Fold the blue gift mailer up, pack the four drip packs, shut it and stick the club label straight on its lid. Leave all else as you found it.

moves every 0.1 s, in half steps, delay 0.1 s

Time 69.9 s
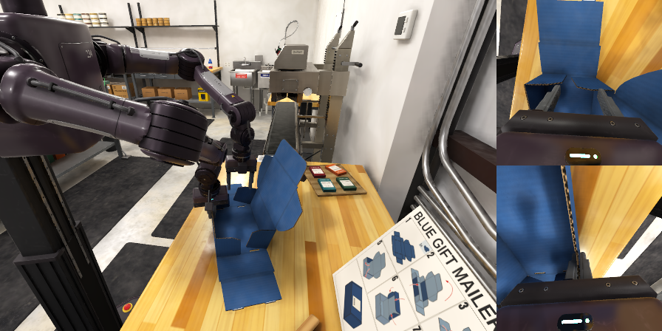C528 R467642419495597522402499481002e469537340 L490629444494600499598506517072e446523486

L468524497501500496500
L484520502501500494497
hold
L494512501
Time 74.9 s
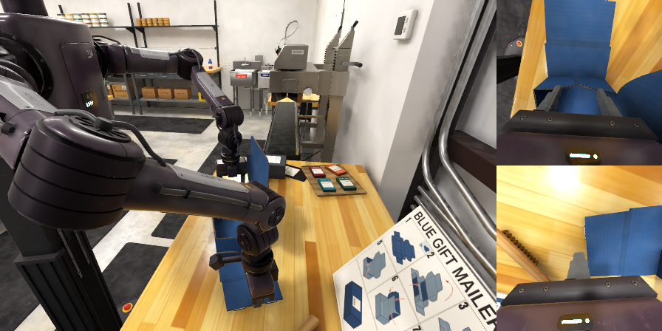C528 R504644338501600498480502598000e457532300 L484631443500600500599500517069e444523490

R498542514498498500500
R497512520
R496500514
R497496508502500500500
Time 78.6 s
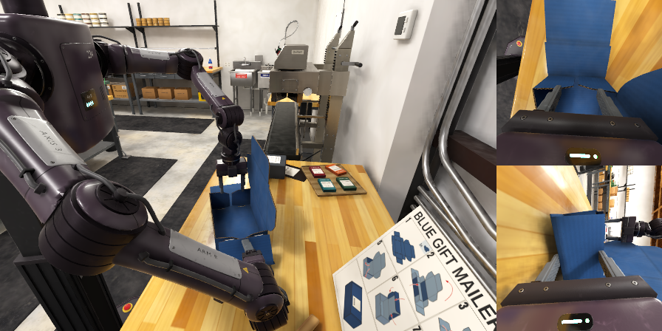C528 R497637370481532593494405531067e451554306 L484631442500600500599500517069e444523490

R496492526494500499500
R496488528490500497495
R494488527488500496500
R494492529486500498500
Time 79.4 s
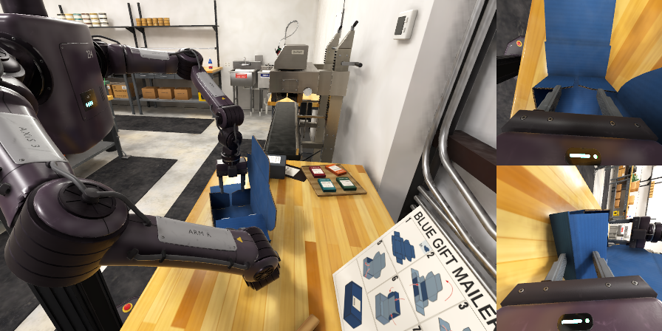C528 R495633381483551584490414550050e449550299 L484631442500600500599500517069e444523490

R494500527465500493500
R495500523465500493500
R495502518466500495500
R497504510468500495500
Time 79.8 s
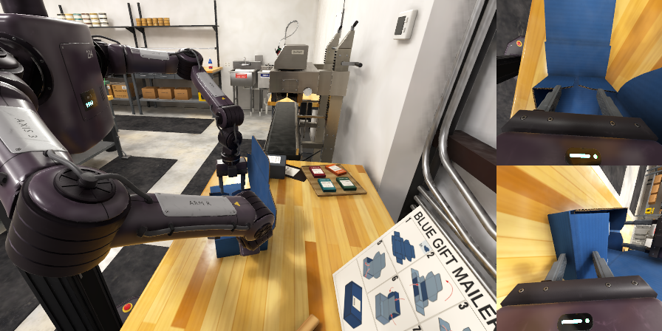C528 R494632387487573568486431571050e451545299 L484631442500600500599500517069e444523490

R497506506469500493500
R497508506469500493500e529476524
R497510506469500493500
R497512506471500494503
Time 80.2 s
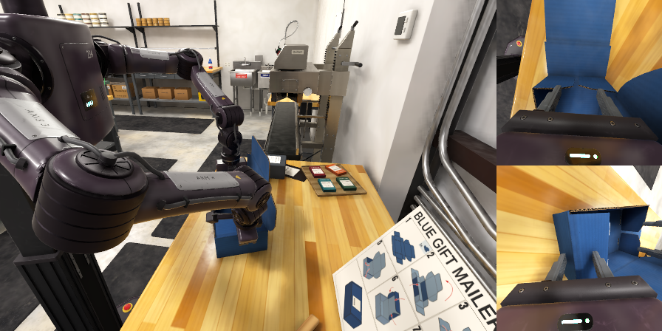C528 R494633388491587548483451585050e455542303 L484631442500600500599500517069e444523490

R497514506470500496500
R497514506470500496500
R499518504471500494500
R500524502471500494503
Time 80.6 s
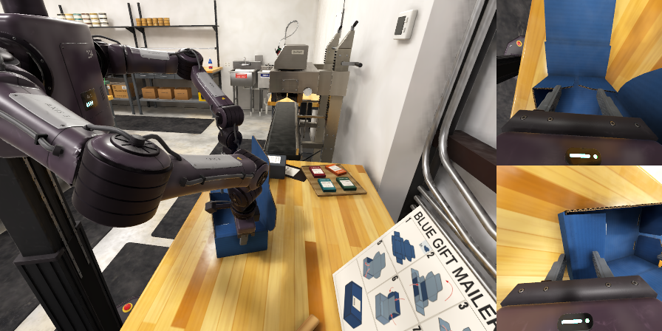C528 R494636388494596528481471594051e461540310 L484631442500600500599500517069e444523490

R497526504470500496500
R498526502471500494500
R505522497480500485500
R512516490489500478500
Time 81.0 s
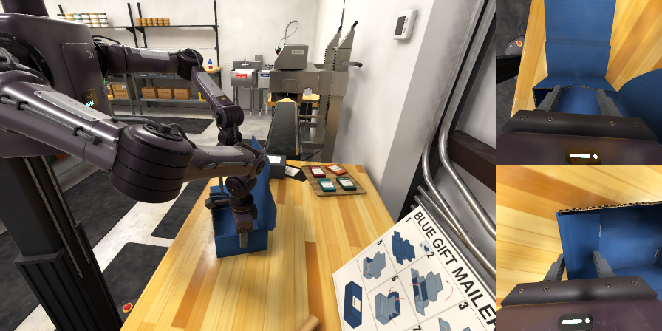C528 R494640389500600508480492598053e465541322 L484631442500600500599500517069e444523490

R516514486495502477500
R516516486496502475491
R516522490498500475500e498496488
R513528494503500478483e496498485
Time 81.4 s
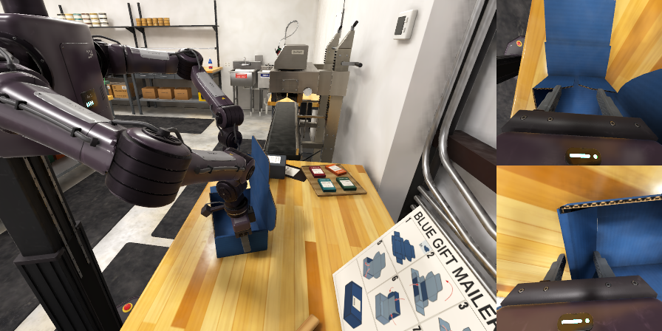C528 R497643387518598504480500598053e464542321 L484631443500600500599500516069e444523490

R513530494505500479500
R511528494503500478500
R508522489500500486463
hold
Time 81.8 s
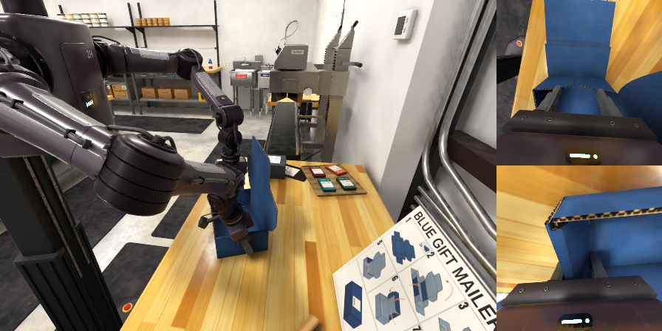C528 R499648387533594508480499598031e463544318 L484631443500600500599500517069e444523490

hold
L494514501500500502503
hold
hold
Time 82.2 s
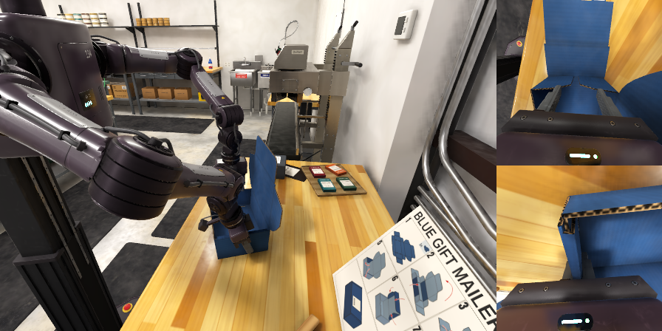C528 R500647385533594507480500598009e462543317 L484631442500600500599500517069e444523490

hold
hold
hold
L486484512500474500460
L478456525500448500460
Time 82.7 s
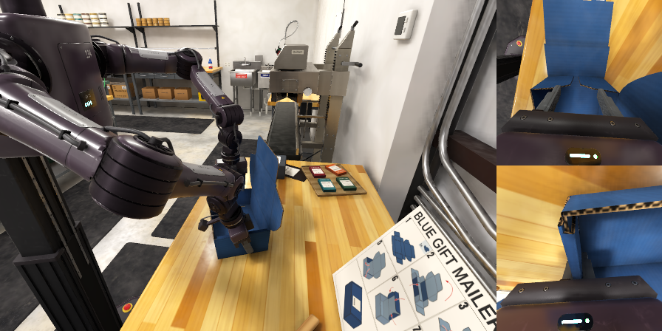C528 R500647385533594507480500598009e462543317 L484630443500600500598500519071e444523490

L480458552500440498460
L478480578500440500500e459482557
L480496594500440500460
L481502598500440500460
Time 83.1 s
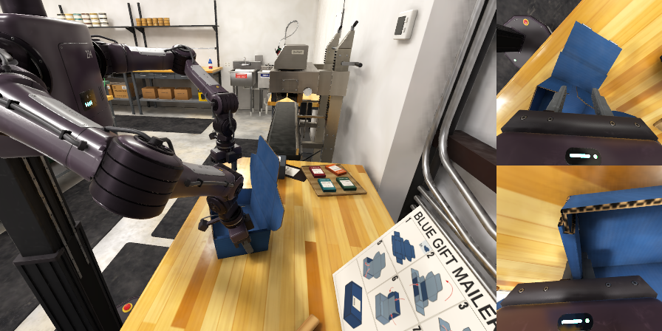C528 R500647385533594507480500598009e462543317 L479623456501600501579499561041e436520501

L479504598502440500466
L480504594502442500500
L479512588500442500500e448494539
L482522578500440500500
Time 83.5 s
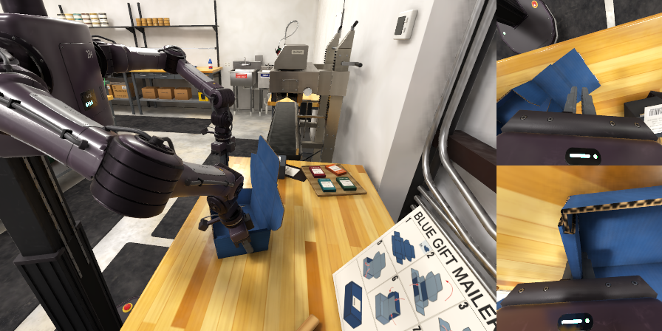C528 R500647385533594507480500598009e462543317 L475623477500600501544498590001e424521513

L487540559502440500500
L492560537502440500500
L498578516500440498500
L500586498500446498500
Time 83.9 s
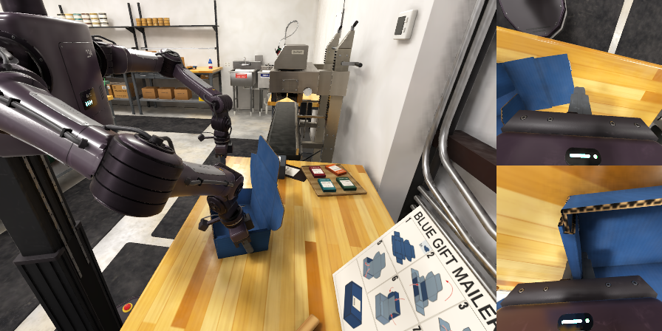C528 R500647385533594507480500598009e462543317 L472633488500600502499498600000e418525517

L499558494502468500500
hold
L500502498500498498500
hold
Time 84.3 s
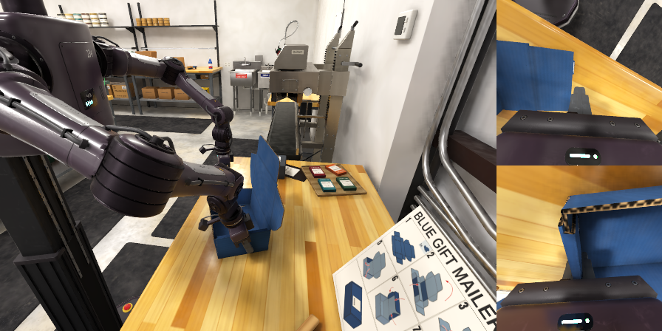C528 R500647385533594507480500598009e462543317 L472643488499600503479497598000e420531514

hold
hold
hold
L502502498e504488501
L504502499e506490499
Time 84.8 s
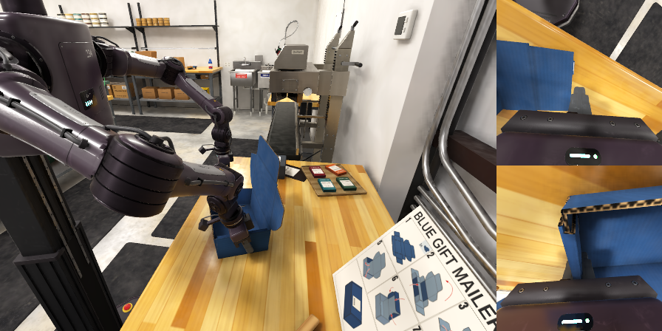C528 R500647385533594507480500598009e462543317 L472643488500600503478497598000e419531514

Le504490501
hold
hold
hold
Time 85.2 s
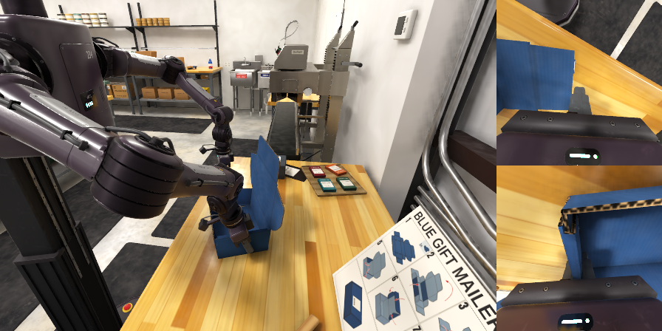C528 R500647385533594507480500598009e462544317 L473643488500600503478497598000e421531514

L500518502
L502532502
L502538500500502500500
L502534498
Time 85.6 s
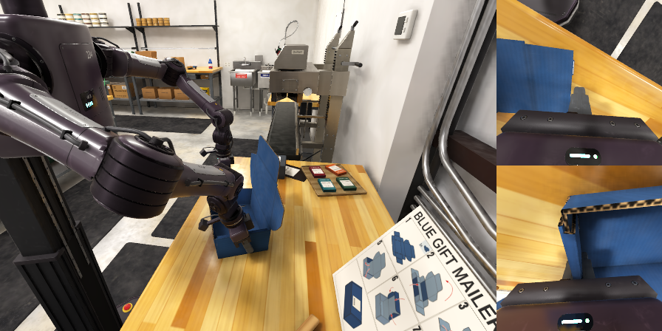C528 R500647385533594507480500598009e462544317 L473647488500600503479497598000e421532513

L503522490
L505508482
L502500488
L501496496
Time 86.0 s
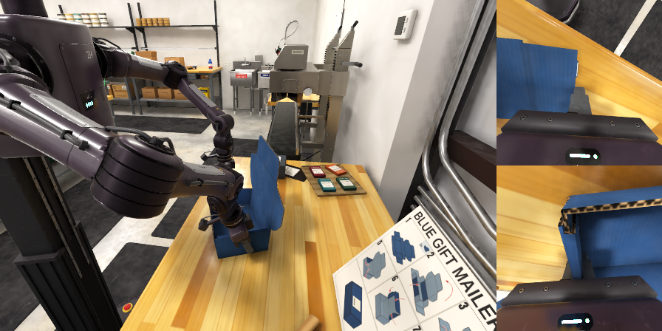C528 R500647385533594507480500598009e462544317 L473650486500600503479497598000e423535511

L501492494496502499500
L501486494492500499500
L501476492480500497500
L501468490472500496500
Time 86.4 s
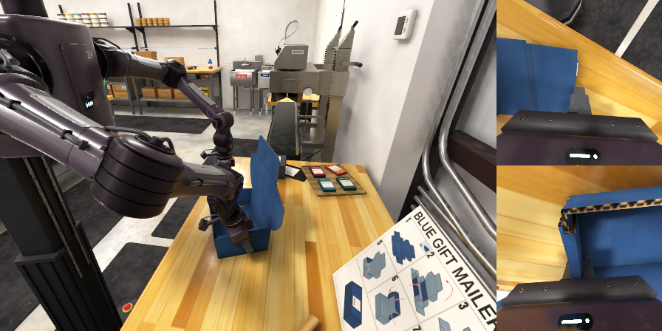C528 R500647385533594507480500598009e462544317 L473648486500600499479501598000e422534512

L502470488471502494500
L502474488471502494500
L502478486473500494500
L502480488473500494510
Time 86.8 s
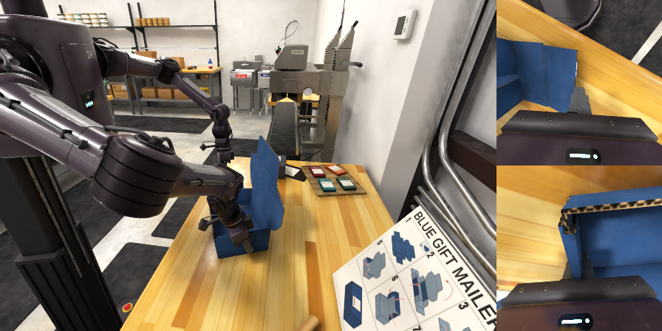C528 R500647385533594507479500598009e462544317 L474641485505597477480523595000e414531518

L502482488473500494500
L501486490473500494520e480490511
L501486490473500494500
L501486490473500494540
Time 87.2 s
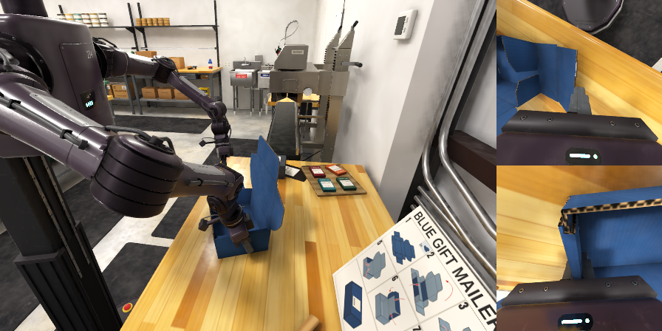C528 R500647385533594507479500598009e462544317 L474637483509590458482543588000e408531521

L502486484472500496500
L503486478474500496536
L503488478477500495500
L503492478481500495523
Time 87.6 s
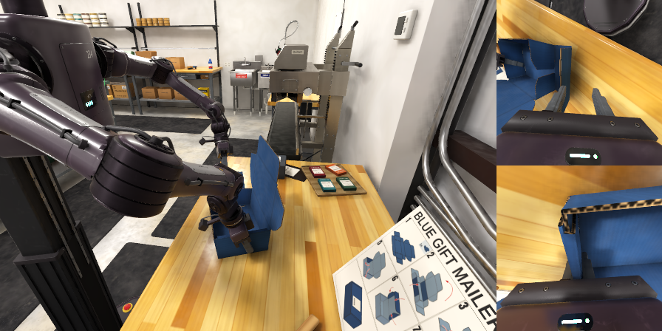C528 R500647385533594507479500598009e462543317 L475633480512580441484561578057e406531521

L504498472478500497500
L507502467474500496516
L508508461473500494500
L508510457471500494505
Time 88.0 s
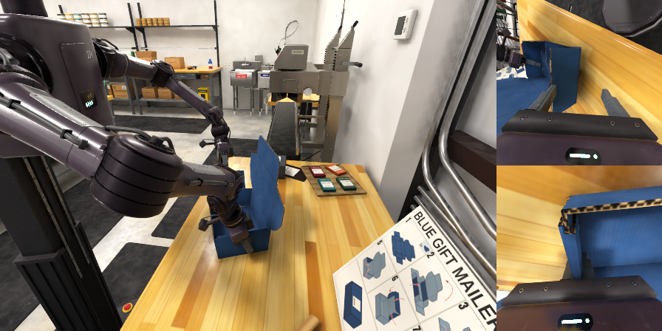C528 R500647385533594507480500598009e462543317 L476632474515567427486574565088e405535521

L509514455469500493500
L509516455473500494500
L506512473484500496500
L501506490
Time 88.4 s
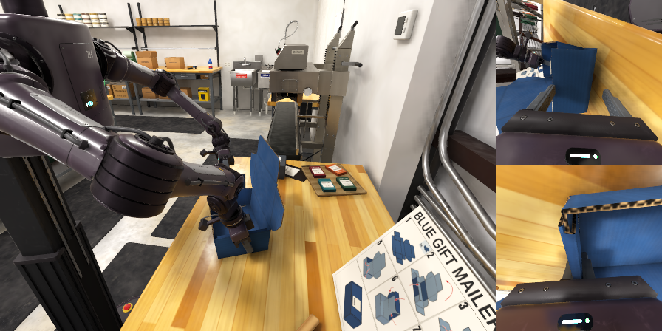C528 R500647385533594507480500598009e462543317 L478635465518549415490587548092e407544517

L500502498500500500500
hold
L501504496498502500497
L503510478488500496500
L506516460477500495488
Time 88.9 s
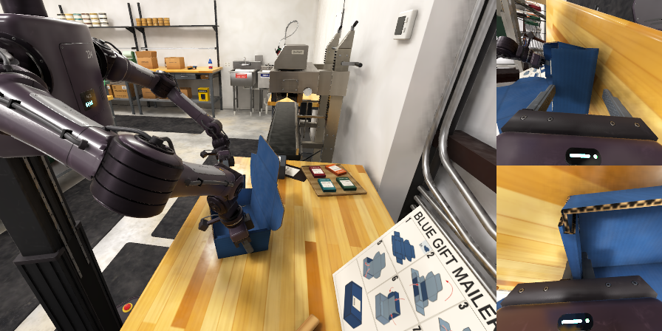C528 R500647385533594507480500598009e462544317 L478635464518547414490588546092e408545516

L506514460476500496500
L507508469482500497476
L504500470
L506494458498502500489
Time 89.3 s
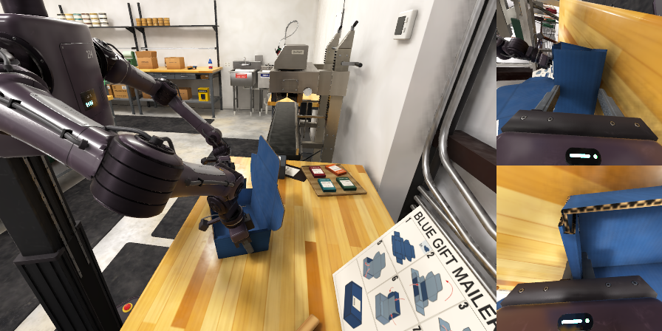C528 R500647385533594507480500598009e462543317 L479637459520534408492594533067e410553511

L507492451502502500500
L508490445502502500495
L509492443504502501500
L507496440508502501500e505482507
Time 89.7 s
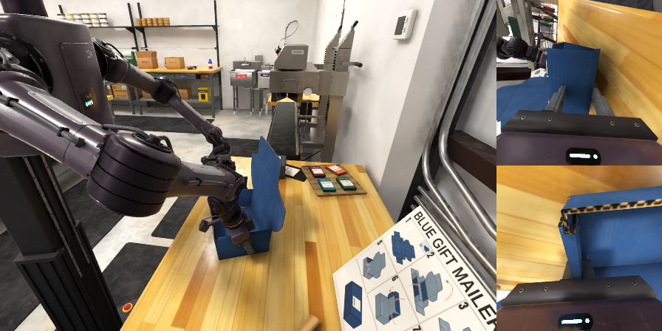C528 R501647383534594506480500598009e462543316 L480634456520537409492593536051e409550513

L508500434514502502500
L509502428519502505500
L509510425523502506500
L509518428528500504500
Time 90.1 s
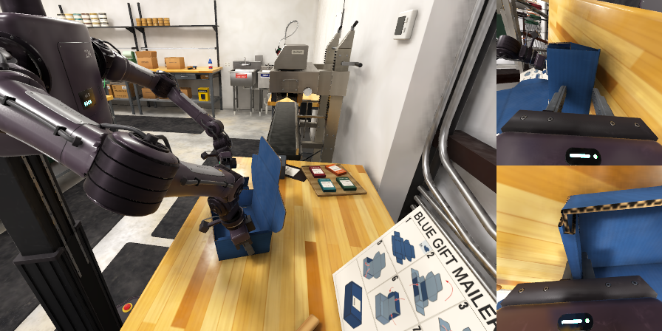C528 R501647383534594506480501598009e462543316 L481630452518551416489586549049e410544515

L508528432532500505500
R505506497 L505508505496500499500
L500516524
hold
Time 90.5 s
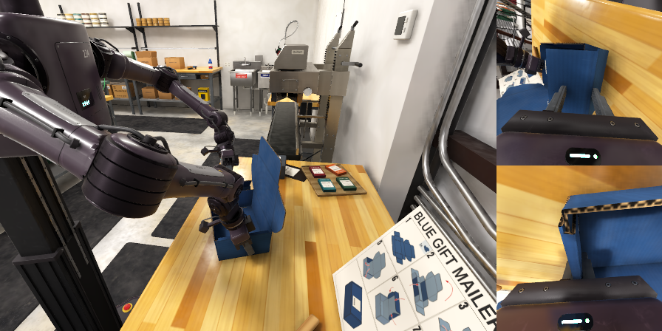C528 R501647382533594507480500598009e462543316 L482627446515563424486578561051e412540516

R493506503
hold
L494500497500500500500
L496502497500500500497
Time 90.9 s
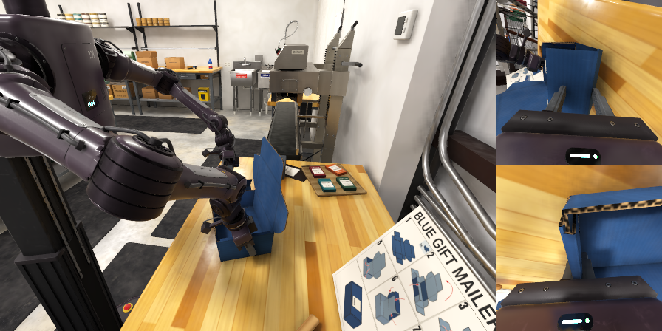C528 R502647382534594507480500598009e462543315 L483629448516559421487581558051e410542516

L498502498500500500497
L500502500506500501500
L500500500522500503500
L498500500524500502514
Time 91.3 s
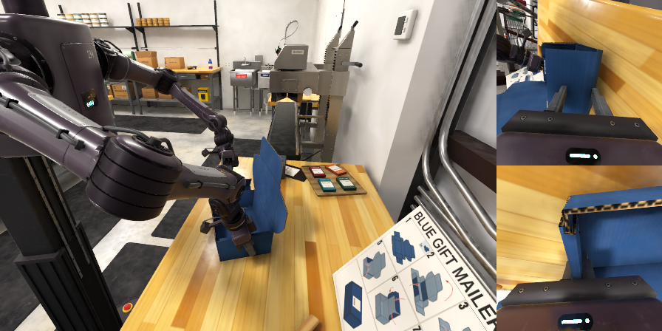C528 R502647382534594507480500598009e462543315 L483629448516560422487580559048e410541516

L498506502510500499500
L497512504496500499524
L497514504490500499500
L497512504492500497500
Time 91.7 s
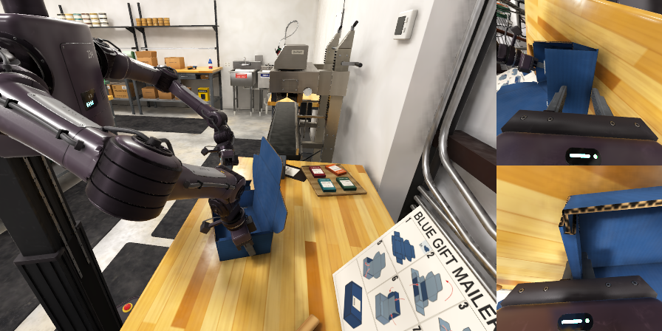C528 R502647382534594507480500598009e462543315 L483629449516567427486574565049e410540517

hold
hold
hold
hold
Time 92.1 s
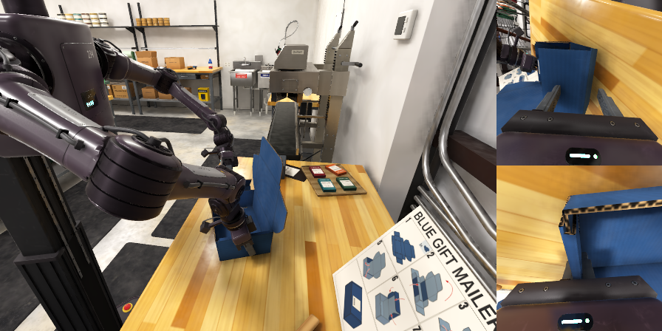C528 R502647382534594507480500598009e462543315 L482631449517564425487577563072e410541517

hold
hold
hold
L499502496
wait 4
L499506494490500499497
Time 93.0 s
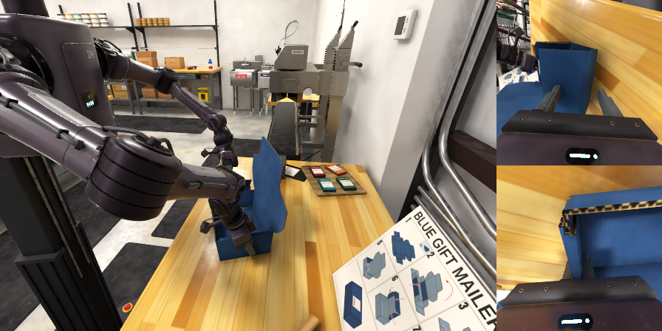C528 R502647382534594507480500598009e462543315 L482630449517564425487577563072e410541517

L499508490480500497495
L501508490477500495500
L502508488477500495500
L502508486479500495488
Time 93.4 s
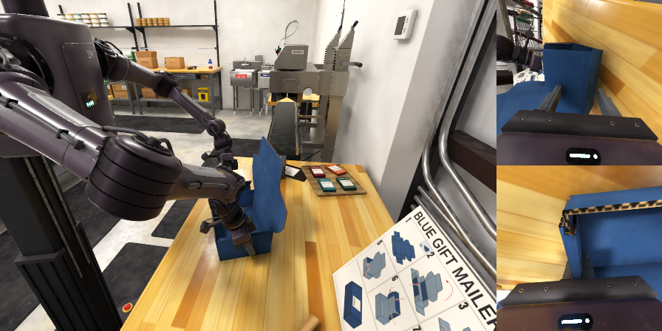C528 R502647382534594507480500598009e462543315 L483631448518552416490586551067e410545515

L503508480484500498483
L504506476500500500500e511494496
L504502470516500502500
L505500468527500506500
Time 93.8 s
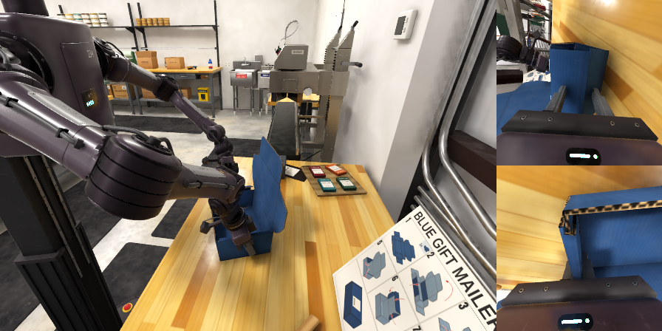C528 R502647382534594507480500598009e462543315 L483632444518547413491589546050e411548513

L504502470533500507500
L504500472535500507500
L504500474535500507500
L503502482536500505500
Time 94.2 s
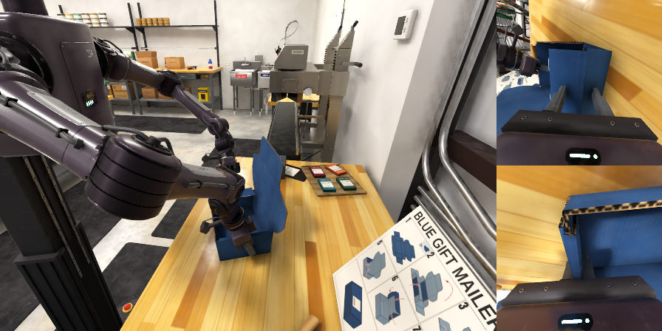C528 R502647382534594507480500598009e462543315 L485632438515567428486574566050e415543513

L501506492534500505500
L499506494531500507500
L499508494531500507500
L499512494529500506500e542480476
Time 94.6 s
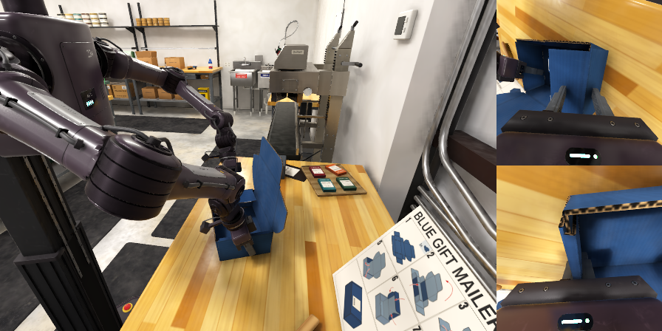C528 R502647382534594507480500598009e462543315 L485632436512584447483555582050e421540510

L499514494529500506503
L501514494529500506500
L501514496529500506500
L499520496529500506500
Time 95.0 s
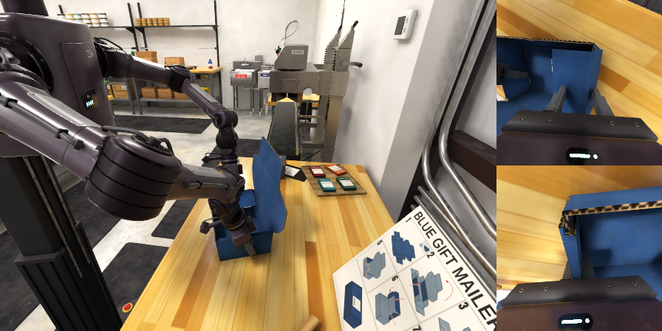C528 R502647382534594507480500598009e462543315 L485634435508594466481535592050e429538505

L499528496529500506500
L498528498531500507500
L500526500530500504500
L503522507523500493500
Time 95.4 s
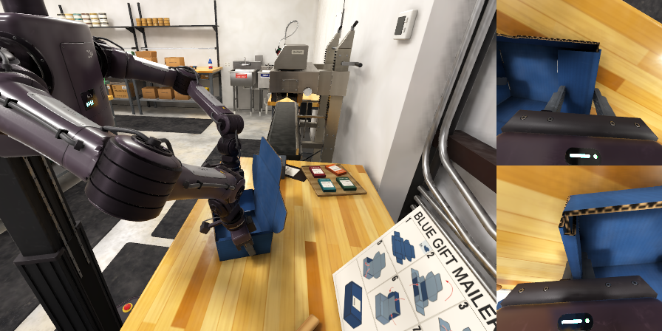C528 R502647382534594507480500598009e462543315 L485639435503599488480512597053e438538494

L506518513516500484500
L507516519515498480500
L509516520513498480491e502492502
L510522516509500479500
